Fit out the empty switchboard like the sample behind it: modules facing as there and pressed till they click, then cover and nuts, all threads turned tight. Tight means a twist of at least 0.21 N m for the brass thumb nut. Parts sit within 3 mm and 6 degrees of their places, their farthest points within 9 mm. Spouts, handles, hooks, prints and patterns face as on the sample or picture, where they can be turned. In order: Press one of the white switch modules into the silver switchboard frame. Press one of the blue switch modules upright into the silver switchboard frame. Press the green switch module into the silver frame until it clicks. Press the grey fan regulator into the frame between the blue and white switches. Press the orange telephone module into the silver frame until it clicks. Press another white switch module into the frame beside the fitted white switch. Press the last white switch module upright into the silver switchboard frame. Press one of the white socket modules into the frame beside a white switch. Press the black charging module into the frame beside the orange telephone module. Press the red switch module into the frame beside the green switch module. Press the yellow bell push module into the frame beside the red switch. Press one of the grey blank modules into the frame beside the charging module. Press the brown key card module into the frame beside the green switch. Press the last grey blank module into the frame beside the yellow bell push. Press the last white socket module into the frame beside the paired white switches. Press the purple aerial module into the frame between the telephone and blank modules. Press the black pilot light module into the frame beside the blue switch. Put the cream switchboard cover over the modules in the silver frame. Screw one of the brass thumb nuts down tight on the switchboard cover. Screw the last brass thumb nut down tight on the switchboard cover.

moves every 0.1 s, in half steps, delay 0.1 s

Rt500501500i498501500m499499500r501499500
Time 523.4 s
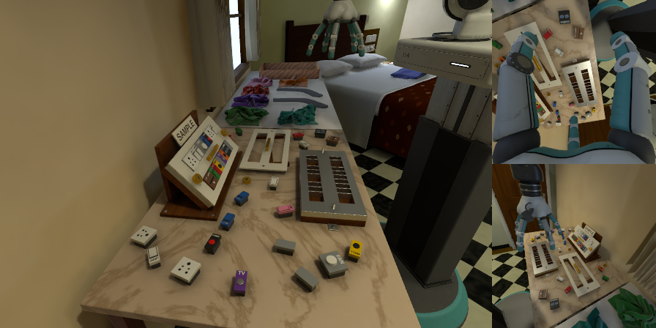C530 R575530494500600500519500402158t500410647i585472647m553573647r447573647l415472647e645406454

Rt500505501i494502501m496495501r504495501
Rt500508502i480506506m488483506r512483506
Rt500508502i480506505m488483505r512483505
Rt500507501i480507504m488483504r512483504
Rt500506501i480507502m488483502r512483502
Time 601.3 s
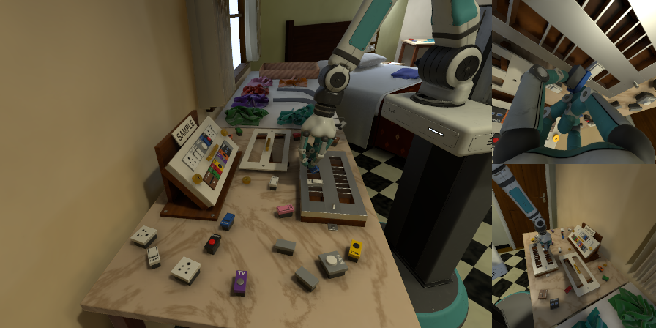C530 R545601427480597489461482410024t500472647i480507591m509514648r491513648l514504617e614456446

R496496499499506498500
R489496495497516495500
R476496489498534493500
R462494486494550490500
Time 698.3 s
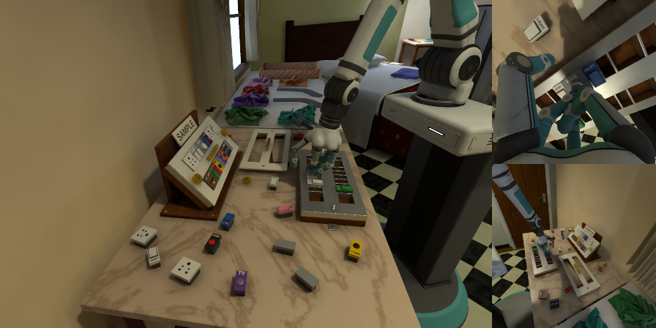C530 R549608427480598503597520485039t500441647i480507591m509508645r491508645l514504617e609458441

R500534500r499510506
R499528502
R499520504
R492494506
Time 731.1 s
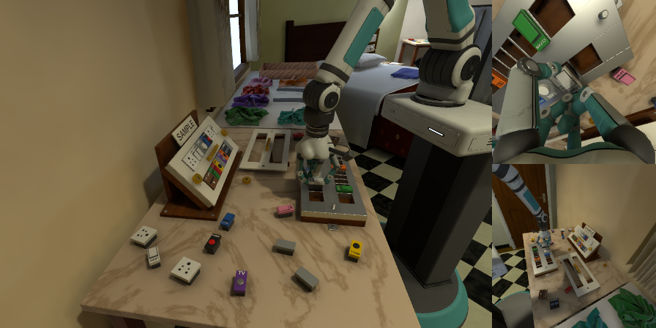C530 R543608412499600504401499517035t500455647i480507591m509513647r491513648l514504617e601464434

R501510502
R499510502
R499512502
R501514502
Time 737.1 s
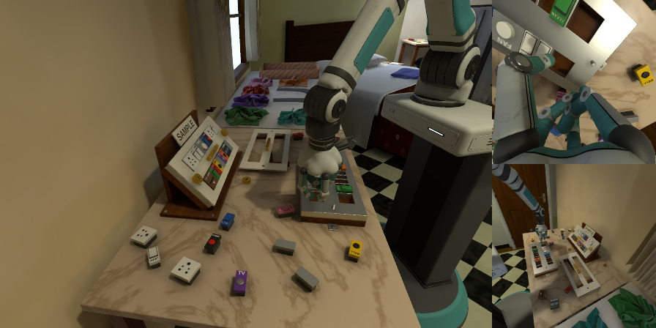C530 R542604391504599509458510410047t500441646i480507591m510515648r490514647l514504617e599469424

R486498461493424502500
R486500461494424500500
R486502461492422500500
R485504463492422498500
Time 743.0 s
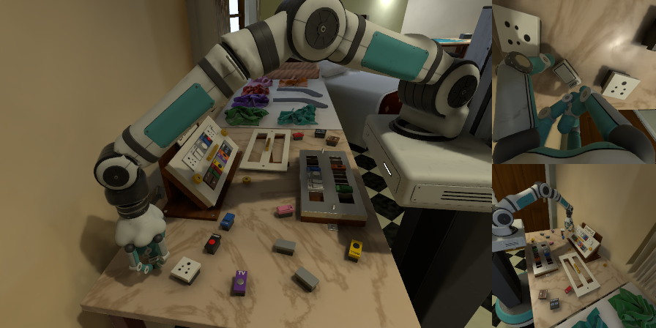C530 R441618349500600500544500410047t500441646i480507591m510515648r490514647l514504617e526505376

R503500503
R501498502
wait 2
R504498501
R505498504
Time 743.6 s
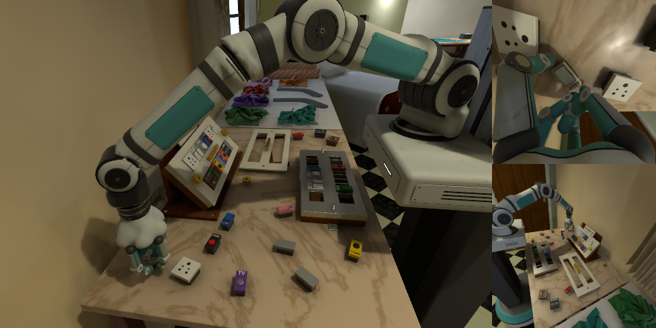C530 R441619350500600500544500410047t500441646i480507591m510515648r490514647l514504617e526505376

R505496504
hold
hold
hold
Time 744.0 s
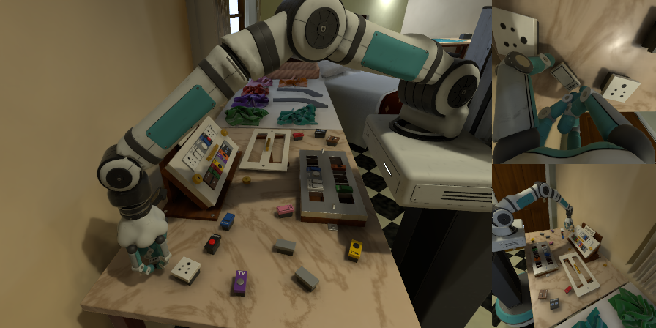C530 R441619350500600500544500410047t500441646i480507591m510515648r490514647l514504617e526505376

Rt500506500m499498500r501498500
hold
Rt500506500m498497499
Rt500505500r502498500
Rt500505500
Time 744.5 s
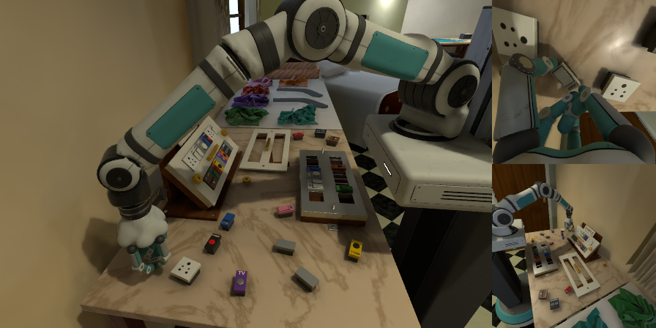C530 R441619350500600500544500410040t500447646i480507591m509513647r491513647l514504617e526505376

Rt500505500
Rt500505500
Rt500505500
Rt500505500r499500500
Rm499498499r498500500
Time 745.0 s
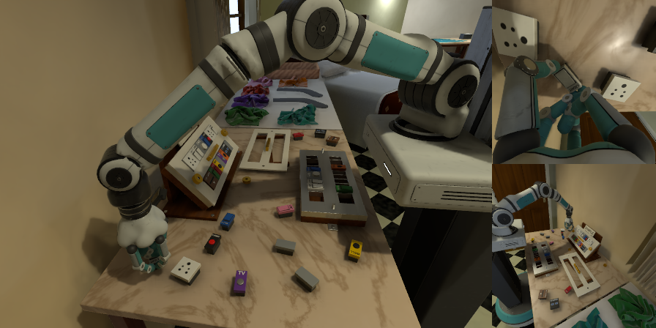C530 R441619350500600500544500410036t500452647i480507591m509512647r492512647l514504617e526505376

Rm499497499
Rm499496498r498499499
Rm499495498r499497499l503501496
R505490504500502500500m500494498r501495498
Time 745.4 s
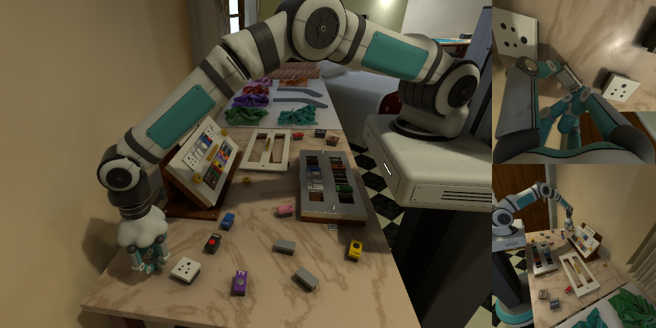C530 R441619350500600500544500410036t500453647i480507591m508512647r490513647l514504617e526505376

R513478512500506500500m500493497r502495497
R530462533500518500500r503494497
R554452554500530500500m500494497r503495497
R575446574500540500500m500496498r503496499
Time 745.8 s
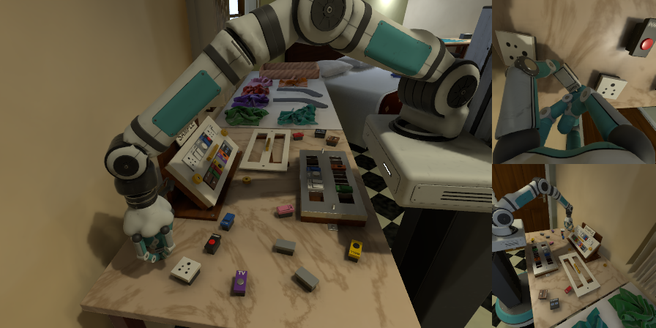C530 R446613355500600500535500406034t500451647i480507591m509510646r492510646l514504617e529498378

R589450591500548500500
R594460596500554500500
R596472598500554500500
R596486598501554498500
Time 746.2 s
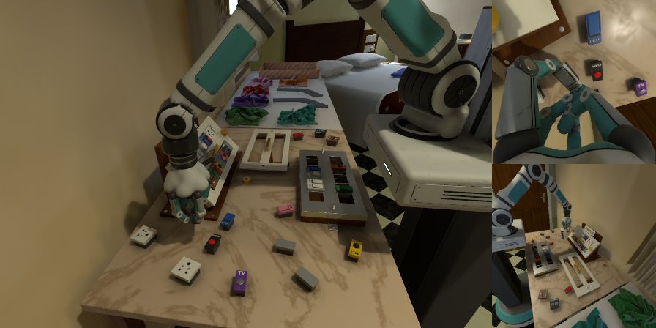C530 R465604374499600500498500400034t500451647i480507591m510510646r493510647l514504617e541477387

R596496597501554498500
R596498597501554498500
R596498598501554498500
R596498598501554498500
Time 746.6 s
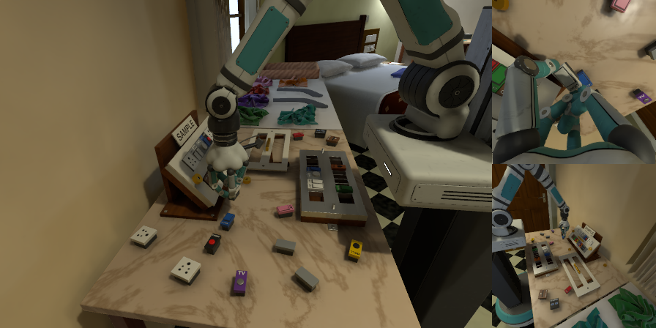C530 R486603396499600500457499410034t500451647i480507591m510510646r493510647l514504617e554465397

R596498597501554498500
R594498596501554498500
R594500598502554499500
R596500598502552499500
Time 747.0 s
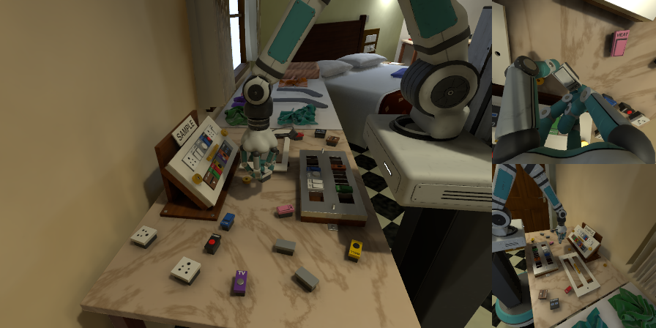C530 R507603417500600499424499435034t500451647i480507591m510510646r493510647l514504617e566459406

R596498598501552498500
R594498598500554500500
R594500598502554499500
R596500597502554499500
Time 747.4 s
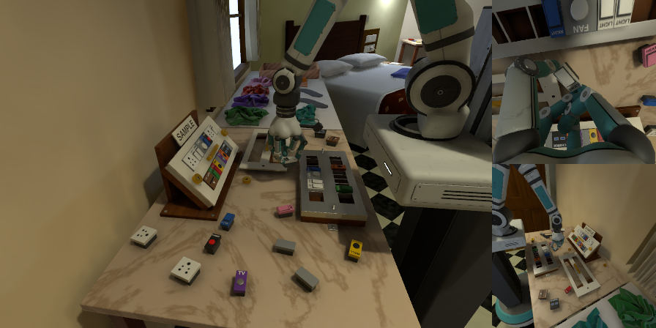C530 R528603439499600499404499472034t500451647i480507591m510510646r493510647l514504617e577455413

R593500594502552499500
R577502581502544499500
R559502564501534498500
R537500541501520498500
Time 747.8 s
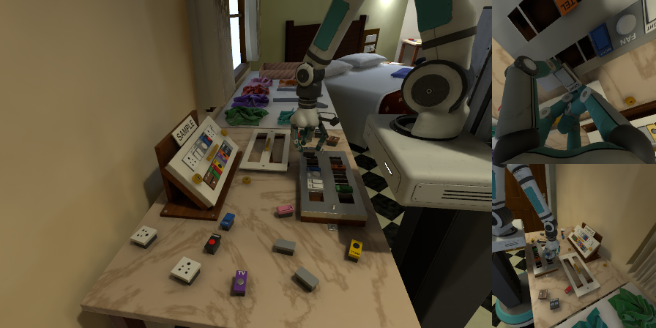C530 R547603457499600500400499508034t500451647i480507591m510510646r493510647l514504617e584454419

R515500521502508499500
R504500507
hold
hold
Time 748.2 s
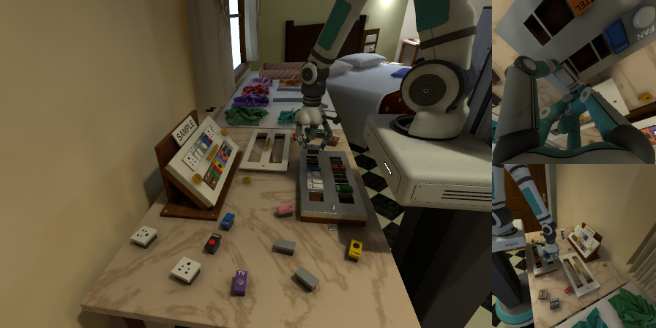C530 R550604461500600500401500514034t500451647i480507591m510510646r493510647l514504617e586454421

hold
hold
hold
R500500500
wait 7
R498506501503504497500
